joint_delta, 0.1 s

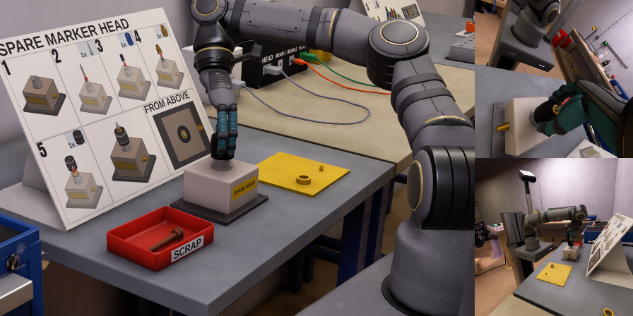R joints -132 -63 -99 70 -28 108 -112, 455 -8 109, 0 0 -100, -75 66 0, 44, tips 13 11 105, 20 67 106, 5 67 106. Torso joints 516. Base. Camera -309 904 536, 59 -73 -36, -77 -64 5

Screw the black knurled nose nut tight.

R497499500495500502499499t500502500i500499500m500499500 B500500500
